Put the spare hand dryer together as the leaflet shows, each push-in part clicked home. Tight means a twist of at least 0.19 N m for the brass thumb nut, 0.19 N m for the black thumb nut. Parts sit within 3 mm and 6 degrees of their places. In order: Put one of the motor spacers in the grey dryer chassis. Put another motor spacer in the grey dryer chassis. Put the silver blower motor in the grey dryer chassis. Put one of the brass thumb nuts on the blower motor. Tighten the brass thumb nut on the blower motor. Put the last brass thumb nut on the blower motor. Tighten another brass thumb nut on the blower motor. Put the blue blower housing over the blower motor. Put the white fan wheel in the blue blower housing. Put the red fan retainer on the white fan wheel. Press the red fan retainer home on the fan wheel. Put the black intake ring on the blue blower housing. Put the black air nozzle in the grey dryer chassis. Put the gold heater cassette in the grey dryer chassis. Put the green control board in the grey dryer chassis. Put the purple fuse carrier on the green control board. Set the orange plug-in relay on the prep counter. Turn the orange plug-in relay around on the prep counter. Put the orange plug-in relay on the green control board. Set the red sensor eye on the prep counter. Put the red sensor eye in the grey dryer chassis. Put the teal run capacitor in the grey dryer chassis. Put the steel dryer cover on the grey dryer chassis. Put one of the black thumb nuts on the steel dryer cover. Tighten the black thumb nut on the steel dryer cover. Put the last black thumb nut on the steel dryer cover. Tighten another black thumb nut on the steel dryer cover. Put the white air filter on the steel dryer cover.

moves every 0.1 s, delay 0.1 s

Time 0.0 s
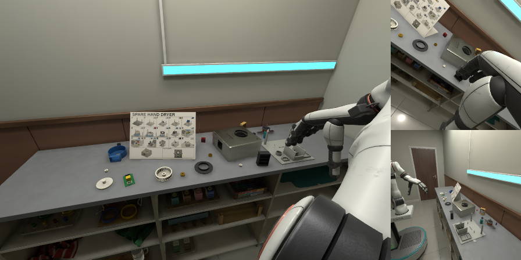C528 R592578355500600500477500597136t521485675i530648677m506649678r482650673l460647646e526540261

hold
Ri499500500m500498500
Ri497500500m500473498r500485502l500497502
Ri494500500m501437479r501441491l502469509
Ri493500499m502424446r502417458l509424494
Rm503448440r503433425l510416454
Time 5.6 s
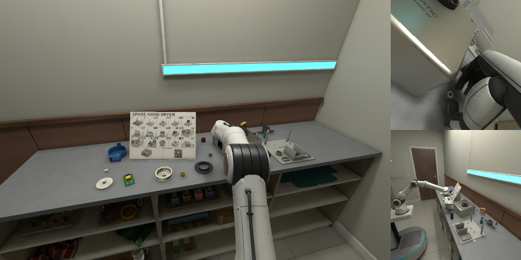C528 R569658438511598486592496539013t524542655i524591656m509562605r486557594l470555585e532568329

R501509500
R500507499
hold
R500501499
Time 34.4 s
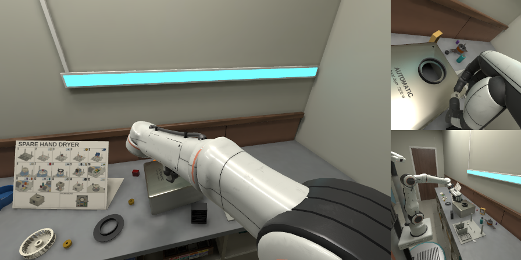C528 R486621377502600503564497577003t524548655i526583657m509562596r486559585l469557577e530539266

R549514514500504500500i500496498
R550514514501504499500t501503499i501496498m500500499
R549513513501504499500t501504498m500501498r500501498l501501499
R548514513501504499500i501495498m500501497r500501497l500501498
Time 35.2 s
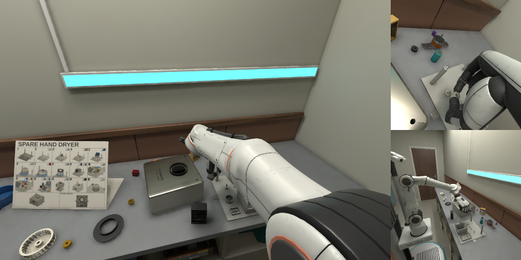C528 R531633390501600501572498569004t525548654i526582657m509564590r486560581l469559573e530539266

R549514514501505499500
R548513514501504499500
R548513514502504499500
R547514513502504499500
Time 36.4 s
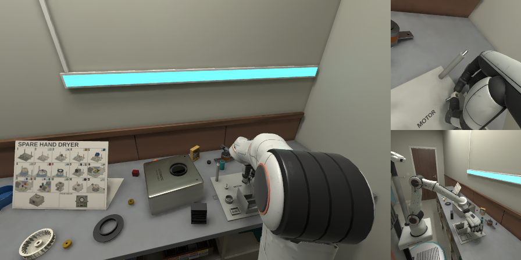C528 R570652401503600502580497560004t525548655i526582657m509564589r485561580l468559572e533542285

Rm500499505r500498504l501498504
Rt500502499m500499504r500499504
R500501500
R501505501500500499500m500500502l501500501
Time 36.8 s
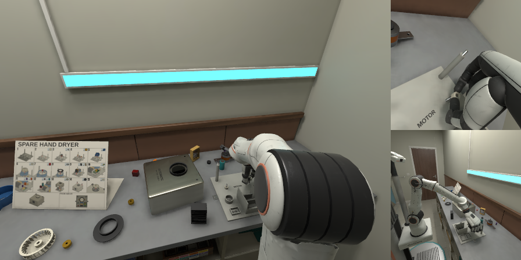C528 R570652401503600502580496560003t524547655i525583657m509562594r486559584l469557576e533542285

R501507502
R500507501
R500507499
R500508498
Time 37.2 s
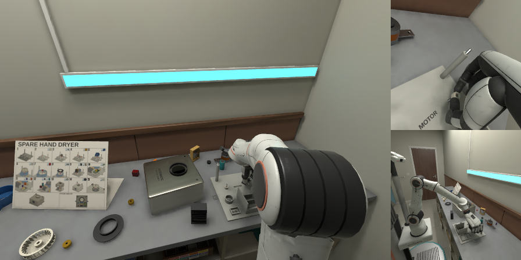C528 R570655402504600502580496560003t524547655i525583657m509562596r486559585l469557577e533542287

R500509499
R500510500
R500510499
R500510499
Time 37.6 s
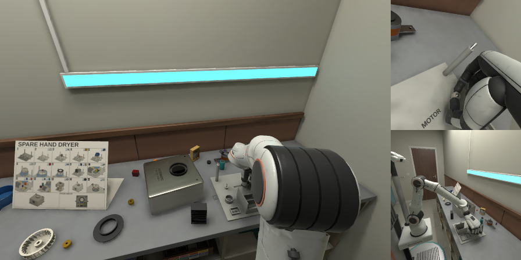C528 R570659402504600502580496560003t524547654i525583657m509562596r486559585l469557577e534543289

R500507499
R500503499
hold
hold
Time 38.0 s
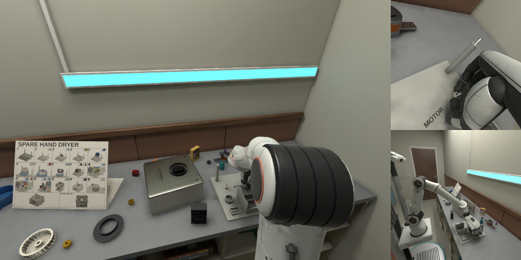C528 R571661402504600502580496560003t524547654i526582656m509562596r486559585l469557577e534543290

R500501499t500501500i500499500
Rt500500501i500499500
R500500499t500499500i500501500
Rt500498500i500502500
Rt500497500i500503500
Rt500496500i499503500
Rt500494500i499508500m500500503r500500503l500500502
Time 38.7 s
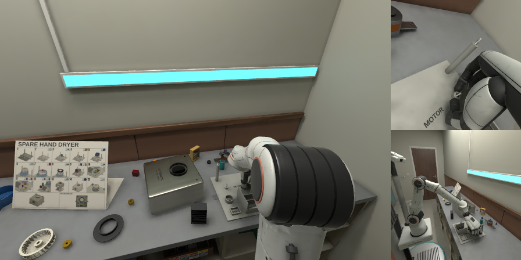C528 R570661402504600502580496560007t524545654i526585656m509562596r486559585l469557577e534543290

Rt500494501i498508501r500498504
Rt501495501i499507501m500501505r500497505l500500502
Rm500500506r500498504l501500502
Rm500499506r500500503l501500502
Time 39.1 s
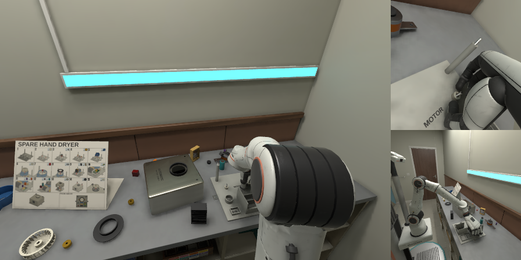C528 R570661402504600502580496560016t524540654i524593656m509563601r486557590l469557580e534543290

Rt500500501i499502500r500501503l501499505
Rt500503500i500499499
Rt500506499i501496499m500500498r500500499l501499500
Rt500507499i501495499m500499495r500500496l501501496
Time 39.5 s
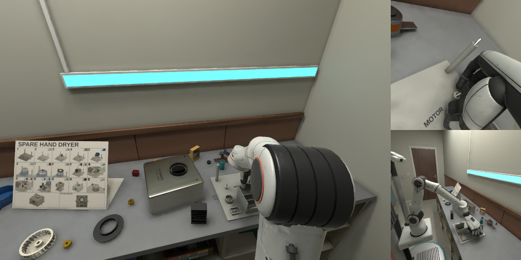C528 R570661402504600502580496560014t525542654i524593656m509561605r486557593l470556584e534543290

Rr500500496l501501496
R500498500m500500495r500500496l501501496
R500494500i500499500m500500495r500500496l501501497
R500488499t500496501i500502501m499501506r500500503l500498504
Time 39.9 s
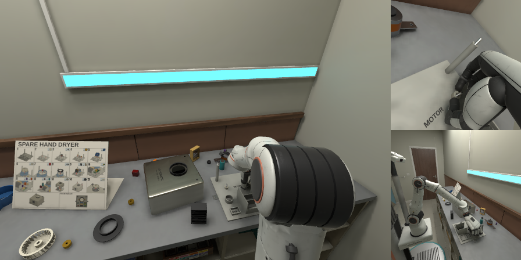C528 R570661402504600502580496560007t525547653i525589655m509561599r486557588l470557579e534543290

R500482499r500501505l501497504
R500480499r500501505l501498504
R500482500r500500503l500500502
R500487500
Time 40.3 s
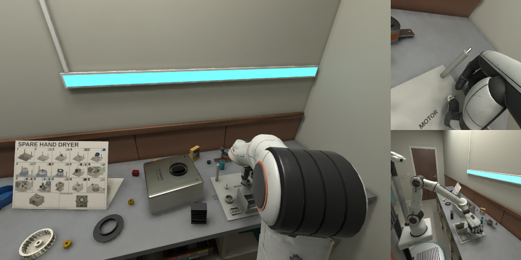C528 R570654402504600502580496560012t525543654i525591656m508562605r486558593l470555583e533542287

Rl500501501
hold
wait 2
Ri499500501
Rt500495506i499508511m500499508
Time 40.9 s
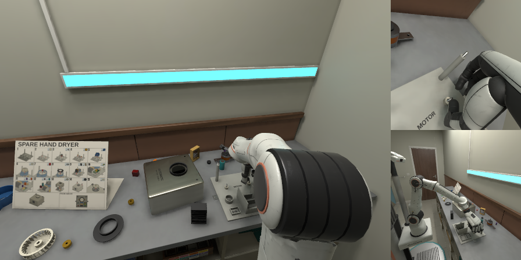C528 R570651402504600502580496560013t525542654i525592657m508562605r486557594l470556584e533542285

Rt500480519i500528521m499511539
Rt498457522i505545519m498549565
Rt499452513i508543507m501582557
Rt499471502i503523498m502570527
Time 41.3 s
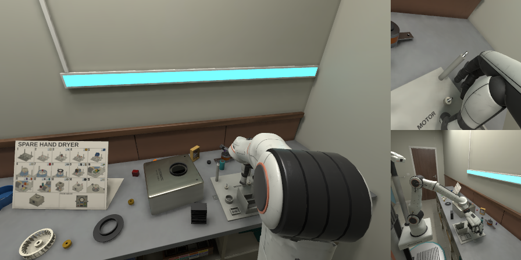C528 R570652402504600502580496560103t523500678i529640679m507610674r486557594l470556584e533542285

Rt498486498i505509498m501536504
Rt498493498m501513499
hold
Rm500503500
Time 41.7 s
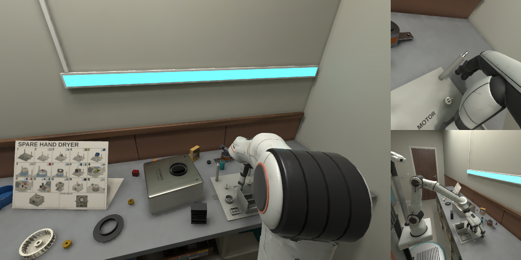C528 R570651402504600502580496560136t522485675i534649677m509649678r486557594l470556584e533542285

hold
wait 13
R500490499t500510502i500493501m500495500
R501480499t500515502i500488501m500490500
R501470500t500516501i500487500m500487500
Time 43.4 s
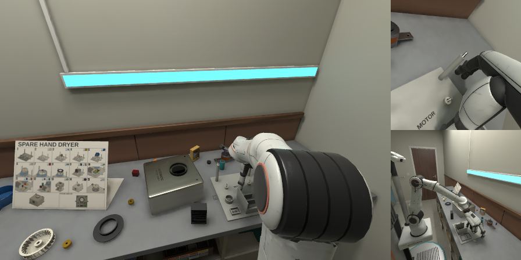C528 R570650402504600502580496560136t521487676i534646678m509648678r486557594l470556584e533542284

R500464501t500511500i500489500m500487500
R498459503t500510500i500488500m500487500
R496459507t500513500i500487500m500488500
R494461514t500512500i500488500m500488500
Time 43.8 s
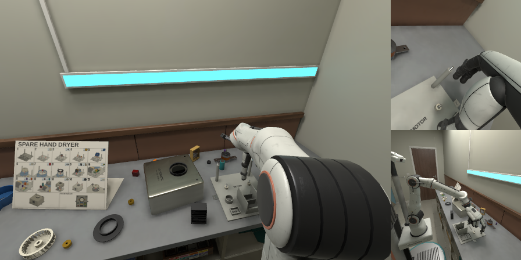C528 R570633403504600503580496560099t522507677i534626678m509628678r486557594l470556584e532541279

R491466521499499501500t500510500i500488500m500488500
R487474529499498501500t500509500i500489500m500488500
R484483535t500507500i500495500m500495500
R483493537500498501500t500502500i500497500m500495500
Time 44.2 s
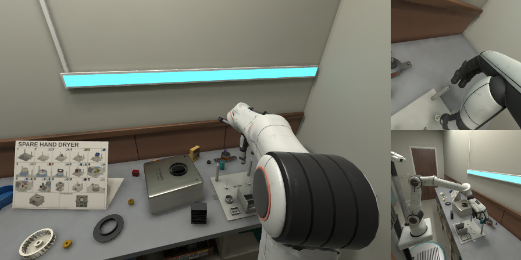C528 R565619414503600501579497561070t521521677i534611678m509613678r486557594l470556584e532543288

R483500538500497501500t500497500i500499500m501500500
R483504538t500502500i500497500m500498500r500500498l500500499
R482507538501498501500t500502500i500499500m500498500r499500500l500500501
R483508538501498501500i500499500m500499500l501500500
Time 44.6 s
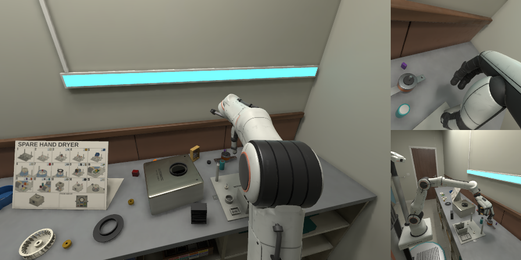C528 R557620431502600500577499564066t522522677i534608678m509611678r486557593l470556584e531549304

R484508537501498501500t500501500i500501500m500499500r500500501l500500501
R484512536501498501500
R485518532
R489524523501499500500l501500500
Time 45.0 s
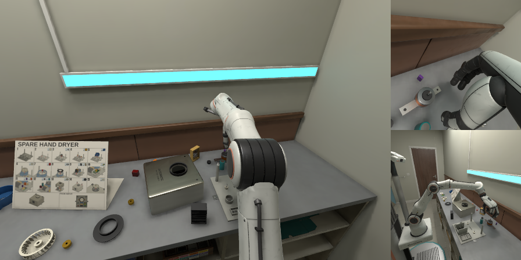C528 R551624445500600500575500566064t522523677i534609678m509610678r486557594l469555585e530556316

R494527513501499500500
R499523504
R500516500
R501507499
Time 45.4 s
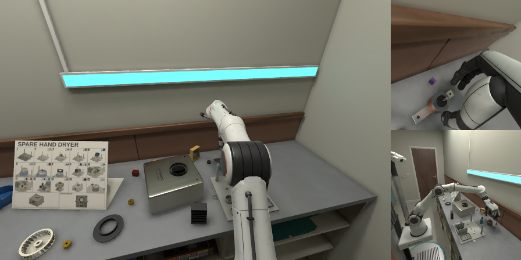C528 R548636452500600499575500566064t522524677i534609678m509609678r486557594l470555585e529562324

R501502499
hold
hold
hold
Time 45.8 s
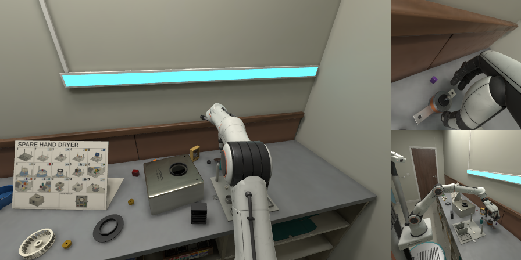C528 R548637453500600500575500566064t522524677i534609678m509609678r486557594l470555585e529562324

hold
R499498498
hold
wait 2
R501507502
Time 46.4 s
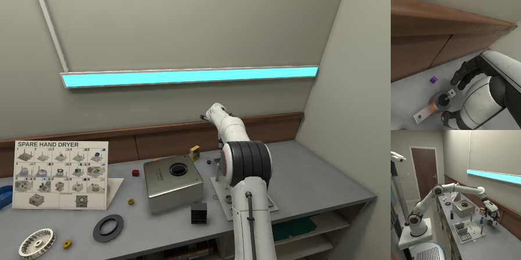C528 R547637452500600500575500566064t522524677i534609678m509609678r486557594l470555585e529562323

R501514505
R501520504500499501500
R501520501
R501519499500500500500
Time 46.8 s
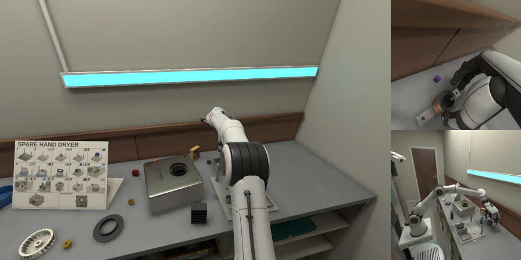C528 R548644454500600500574500567064t522524677i534609678m509609678r486557594l470555585e529564325

R500517499
R499514499
R500509499
R500504499
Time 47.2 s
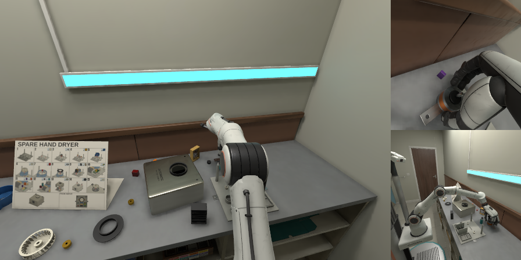C528 R548651454500600500574500567064t522524677i534609678m509609678r486557594l470555585e529565327

hold
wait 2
Rt500505500i500495500m500495500
hold
Rt500505500i500495500m500495500
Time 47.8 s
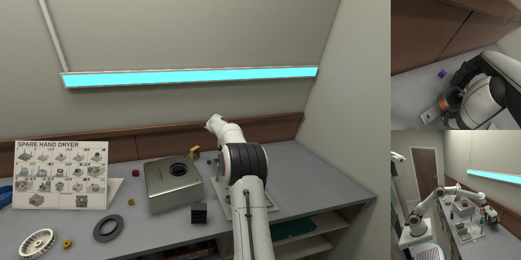C528 R548652454500600500574500567059t522526677i534606678m509607678r486557594l470555585e529566327

Rt500504500i500495500m500495500
Rt500504500i500495500
Rt499500500i500495500m500495500
Rt500506498i500497499m500498499r500500499l500500499
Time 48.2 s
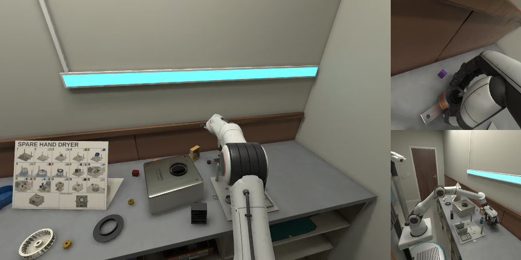C528 R548652454500600500574500567050t522529677i534601678m509601678r486557594l470555585e529566327

Rt501521495i499491498m500492497r500500496l500500497
Rt503535491i498485496m499486495l501500496
Rt503538490i498483496m499484495r500500496l501501496
Rt503537489i498482495m499483494r500500496l501501496
Ri498481495r500500496l501501496
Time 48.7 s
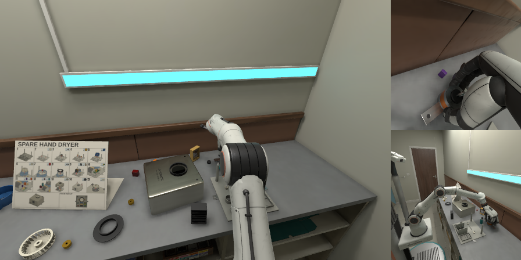C528 R548652454500600500574500567046t522532676i534600678m508600677r486557590l470556581e529566327

Rr500501496l500501497
Rr500501496l500501497
hold
Rr499501496l500501497
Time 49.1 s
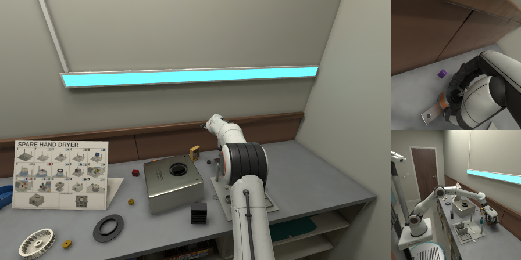C528 R548652454500600500574500567046t521532676i534600678m508600677r486558585l470558576e529566327

hold
hold
Rr500502498l500501499
hold
hold
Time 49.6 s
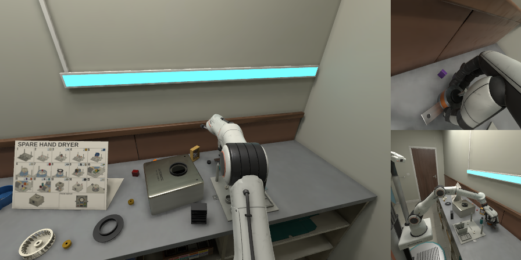C528 R548652454500600500574500567046t521533676i534600678m508600677r486560580l469559573e529566327

R500493499r499502499
R500485499
R500473499
R501464497
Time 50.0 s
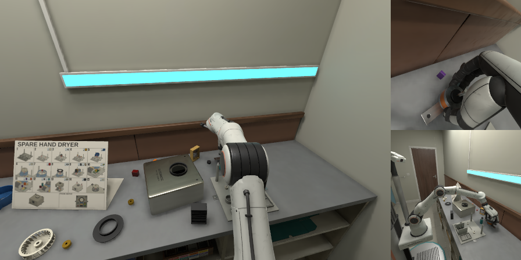C528 R548647454500600500574500567046t521533676i534600678m508600677r485561579l469560573e529565326

R503455489
R505452479
R506453472
R506456470
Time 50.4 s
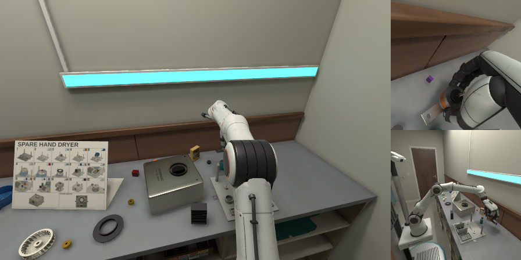C528 R549630448500600500574500567046t521533676i534600678m508600677r485561579l469560573e530559320

R505460467
R505464462
R506471457
R506478454
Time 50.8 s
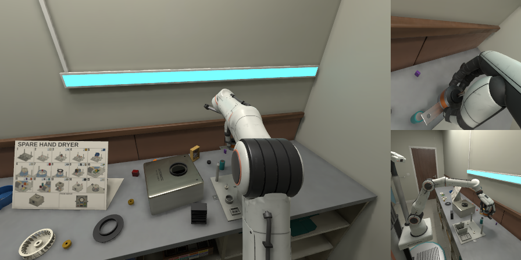C528 R552615433500600501574500567046t521533676i534600678m508600677r485561579l469560573e531549305

R505487451
R504495450
R504506451
R503517456
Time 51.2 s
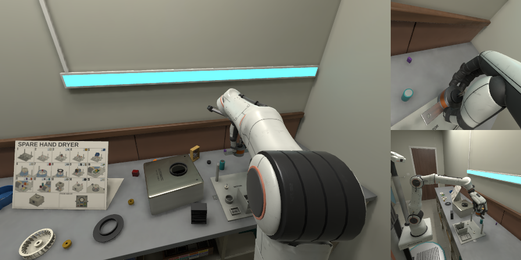C528 R554611412500600501574499567046t521533676i534600678m508600677r485561579l469560573e531542285

R502531467
R501541478
R501545489
R500542496
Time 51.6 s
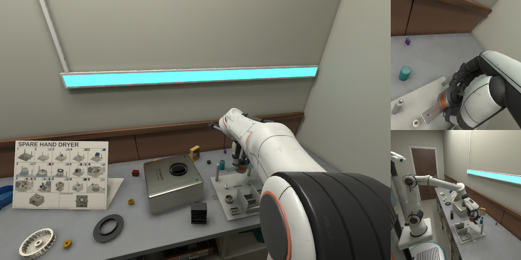C528 R554626400500600500574500567046t521533676i534600678m508600677r485561579l469560573e531540272

R500532499
R500520499
R500507499
hold
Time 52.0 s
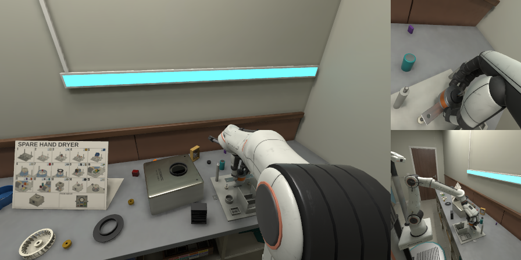C528 R555640399500600500574500567046t521533676i534600678m508600677r485561579l469560573e531540276

hold
hold
hold
R499505499500501500500
R499512498t504536489i497480495
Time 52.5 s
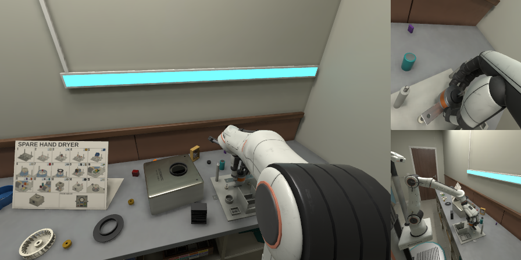C528 R554640399500600500574500567046t521533676i534600678m508600677r485561579l469560573e531540276

R499512498
R500506499500500500500
R500505499
R500507499
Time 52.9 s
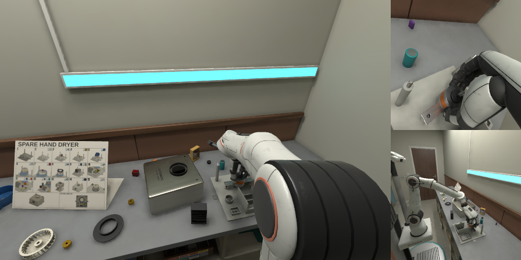C528 R554645399500600499575500566046t522533676i534600678m508600677r485561579l469560573e531540278

R500508499
R500507499500500500500
R500503499
hold
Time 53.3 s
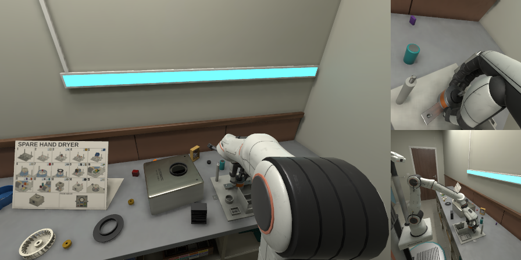C528 R554649399500600499575501566046t522533676i534600678m508600677r485561579l469560573e531541280

hold
hold
Rt504533491i497482495m501484495
R500500499t501515497i499492498m500493498
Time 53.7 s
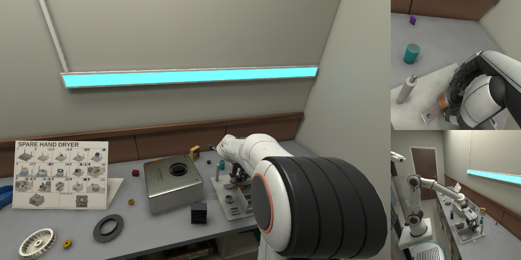C528 R554649399500600499575501566046t522533676i534600678m508600677r485561579l469560573e531541280

Rt500499500i501500500m499500500
Ri500501500m499501500
Rt500499500i500502500m500502500
Rt500499500i500502500m500502500
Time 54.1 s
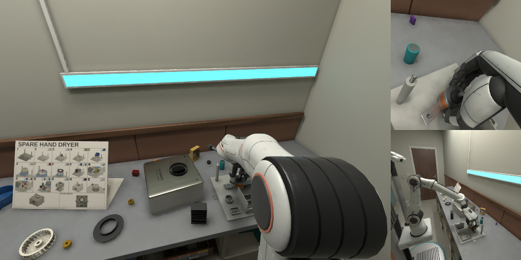C528 R554649399500600499575501566050t522530677i534602678m508602677r485561579l469560573e531541280

Rt500497500i500503500m500503500
hold
Rr500499502l500499502
Rm501500500r501495505l501497507
R500500499r500499507l501498505
Rr500499505l502497505
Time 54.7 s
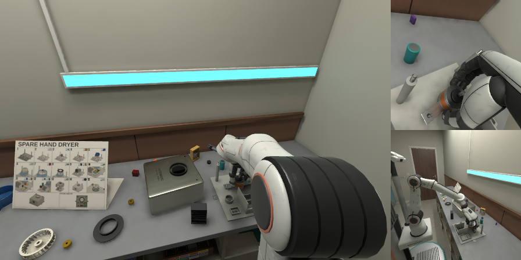C528 R554650399500600499575501566056t522527677i534605678m508605677r486558583l469557577e531541280

Rl501498504
Rt500501500r500500503l501498504
R500495500r500500503l501500503
R500487500r500500503l501500502
